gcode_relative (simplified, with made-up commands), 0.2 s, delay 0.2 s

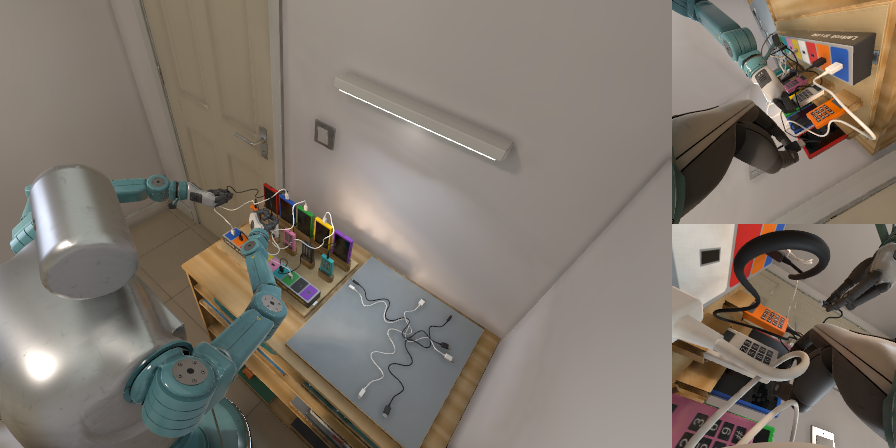R 649 168 939, 98 3 -21, 0 99 16, 0, tips 15 37 105, 19 53 107, 6 45 63. L 575 324 990, 96 0 -28, 0 100 0, 3, tips 16 -34 124, 16 -59 125, 6 -45 63. Base. Camera 29 -522 1843, 58 39 -71, 63 -77 9

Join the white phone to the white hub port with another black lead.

T1 G91 G1 X-0.2 Y-0.1 Z-0.8 A0.6 B0.0 C-0.2 S0.0
T2 G91 G1 X0.0 Y0.0 Z0.0 A0.0 B0.0 C0.0 S0.0
